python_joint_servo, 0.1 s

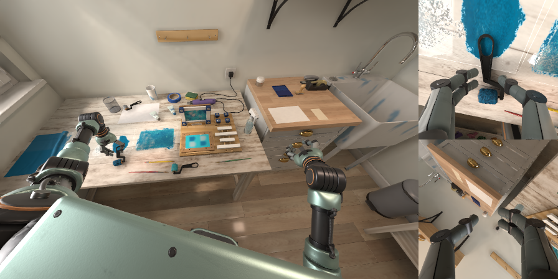R joints -5 8 128 0 -63 -130, 559 -271 234, 87 -6 -49, -32 68 -66, 34, tips 0 -26 146, 12 25 147, -12 25 147. L joints 24 48 47 41 -87 91, 425 651 42, -8 -1 -100, 52 -85 -4, 34, tips 0 26 145, 12 -25 146, -12 -25 146. Torso joints 751. Base. Head 14 52. Camera 126 20 726, 60 15 -79, 24 -97 0
right.servo_j([-0.085, 0.141, 2.237, 0.002, -1.091, -2.268])
right.gripper.move(0.034)
right.move_thumb(0.000, -0.026, 0.146)
right.move_index(0.012, 0.025, 0.147)
right.move_middle(-0.012, 0.025, 0.147)
left.servo_j([0.423, 0.835, 0.815, 0.714, -1.523, 1.590])
left.gripper.move(0.034)
left.move_thumb(0.000, 0.026, 0.145)
left.move_index(0.012, -0.025, 0.146)
left.move_middle(-0.012, -0.025, 0.146)
torso.move(0.751)
base.move(0.000, 0.000, 0.000)
head.move(0.245, 0.907)

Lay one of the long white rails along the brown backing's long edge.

right.gripper.move(0.035)
right.move_thumb(0.000, -0.026, 0.145)
left.servo_j([0.359, 0.890, 0.958, 0.798, -1.581, 1.652])
left.move_middle(-0.012, -0.025, 0.147)
